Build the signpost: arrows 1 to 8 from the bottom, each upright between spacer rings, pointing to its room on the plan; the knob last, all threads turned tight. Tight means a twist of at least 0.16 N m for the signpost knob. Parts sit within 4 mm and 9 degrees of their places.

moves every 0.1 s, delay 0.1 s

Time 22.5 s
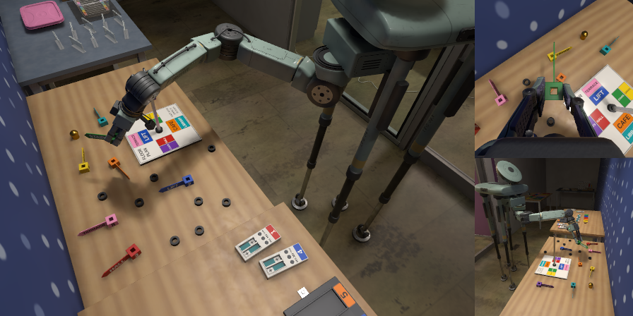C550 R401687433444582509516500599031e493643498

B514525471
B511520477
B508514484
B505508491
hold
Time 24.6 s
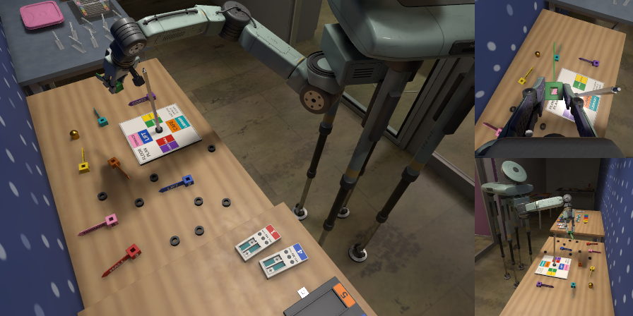C550 R406654461455582536563501577031e497625498

R528483541500519499500e517488515
R524488536501516499500e515491514
R521494531501513500500e514494514
R516497525501510500500
R511500518500507500500
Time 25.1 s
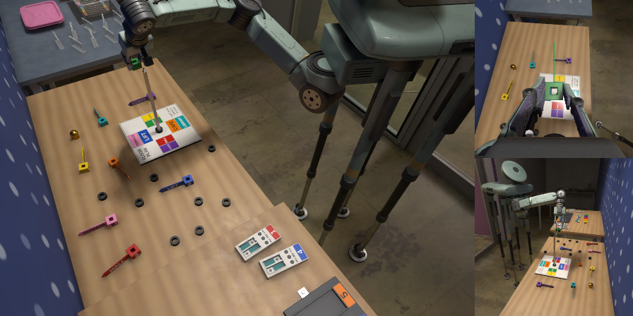C550 R419647480468582548583500556031e507619506

R507501512500504499500
R503502507
R501502504500501500500
hold
hold
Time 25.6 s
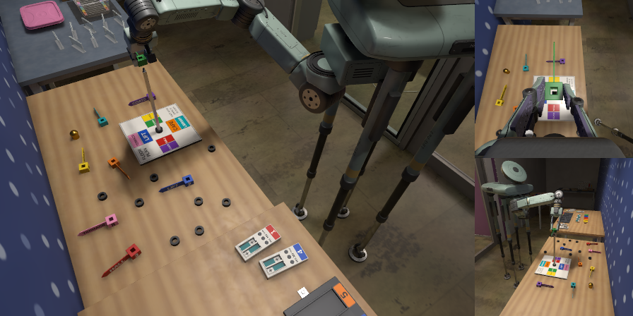C550 R421647484470582549585500552031e508619508

hold
hold
R500500500
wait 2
R501504499
R502508499500501500500
R502511499
R501512500
R501513500
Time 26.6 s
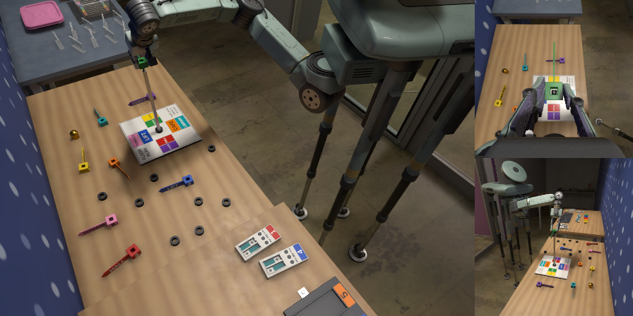C550 R422650483470582549586500551031e508621509

R500514500
R500513499e500503502
R500513500e501502502
R501518500
R500526500
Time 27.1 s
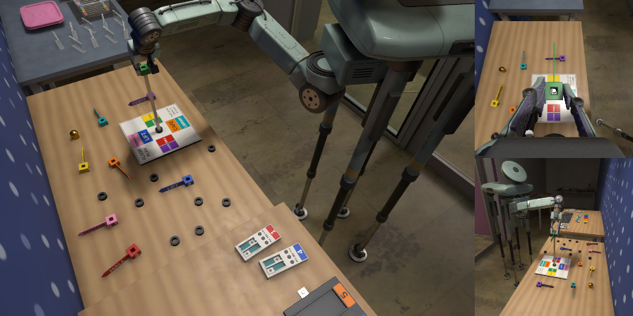C550 R422657483471582549586500551031e508623511

R500537500
R500545500e497519508
R500551500e497521508
R500554500e495525507
R500556500e495528507
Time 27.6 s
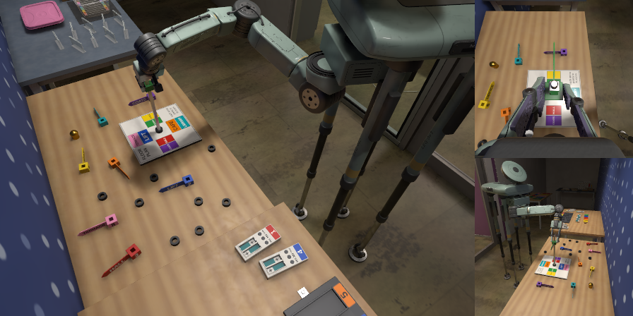C550 R422679483471582549586500551031e506635515

R500556500e495526505
R500556499e495525503
R501554499e495526502
R501552500e495526501
R500547500e496525501
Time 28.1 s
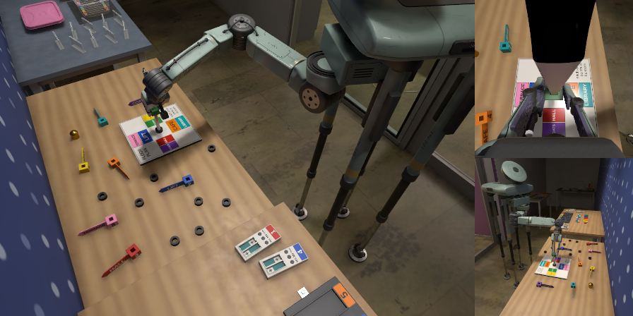C550 R422707483471582549586500551031e503648516

R500537500e497519500
R500527500
R501516500
R500509500500500500517
hold
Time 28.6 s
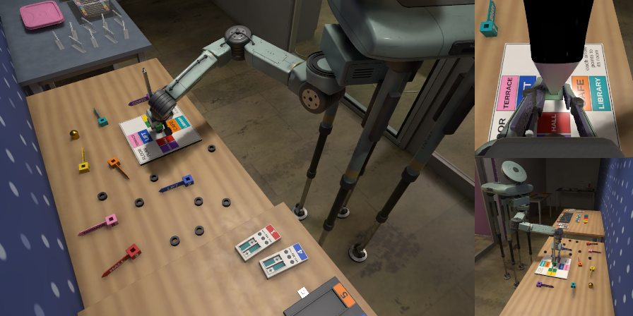C550 R422722483471582549586500551031e502655516

hold
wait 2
R500500500
hold
hold
R502498496
